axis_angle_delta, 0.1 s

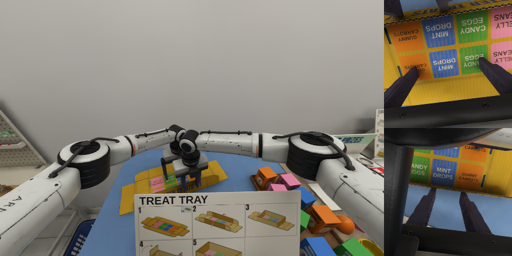R 495 6 852, 2 0 -100, 34 -94 1, 50. L 594 65 815, 2 1 -100, -34 94 0, 128. Base. Camera 156 0 1375, 84 0 -54, 0 -100 0

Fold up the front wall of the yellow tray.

right position: 1.9 0.6 -1.1; rotation: 0.45 -0.89 0.00 2.2
left position: -0.9 -0.2 -1.9; rotation: -0.32 0.95 0.01 1.6; gripper: 12.8
base: 0.0 0.0 0.0
